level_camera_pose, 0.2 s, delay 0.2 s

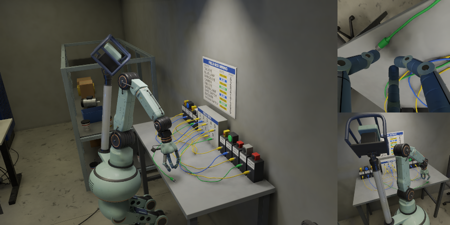R -35 867 1370, 16 97 -19, 62 5 78, 20, tips 0 -34 147, 8 4 146, -9 5 147. Base. Camera 937, -3 37 93, 100 7 0
R491717592516597481562505578020t500500500i500500500m500500500 B500500500

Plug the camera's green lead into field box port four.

R489719590515597480563506577020t500499500
